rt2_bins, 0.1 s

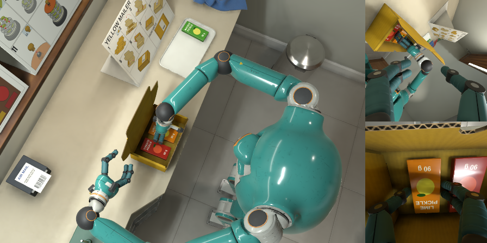R 479 -29 842, 0 1 -100, -1 100 1, 61, tips 0 -39 146, 12 38 147, -12 38 147. L 549 202 1076, -2 -94 -33, 70 -25 67, 60, tips 0 39 145, 12 -38 146, -12 -38 146. Base. Camera 337 452 2390, 5 -34 -94, -92 -37 9

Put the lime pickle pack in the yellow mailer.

0 128 128 128 128 128 128 119 128 128 128 128 127 128 128 128 128 128 128 128 128 128 128 134 128 128 128 128 128 128 128 128 128 128 128 128
